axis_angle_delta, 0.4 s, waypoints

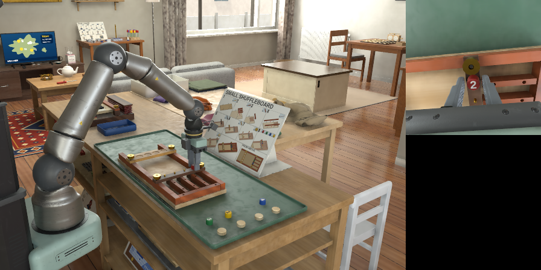R 548 -110 73, 0 0 -100, -30 -95 0, 31. Base. Camera -511 -1002 693, 73 59 -34, 63 -78 0

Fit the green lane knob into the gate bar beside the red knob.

position: -0.4 -0.5 2.1
base: 0.0 0.0 0.0
